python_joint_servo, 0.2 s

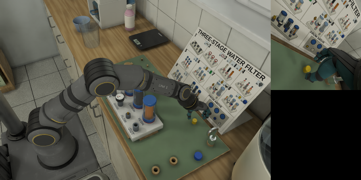R joints 16 42 8 85 -34 19 37, 625 -105 58, 0 0 -100, 94 -34 0, 49, tips 13 9 105, 18 70 105, 3 70 106. Torso joints 573. Base. Camera 133 -490 822, 32 61 -72, 89 -46 -1
arm.servo_j([0.279, 0.738, 0.146, 1.483, -0.598, 0.335, 0.650])
arm.gripper.move(0.049)
arm.move_thumb(0.013, 0.009, 0.105)
arm.move_index(0.018, 0.070, 0.105)
arm.move_middle(0.003, 0.070, 0.106)
torso.move(0.573)
base.move(0.000, 0.000, 0.000)

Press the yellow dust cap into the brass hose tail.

arm.servo_j([0.260, 0.749, 0.121, 1.497, -0.608, 0.307, 0.673])
arm.gripper.move(0.041)
arm.move_thumb(0.013, 0.013, 0.105)
arm.move_index(0.018, 0.065, 0.105)
arm.move_middle(0.003, 0.065, 0.106)
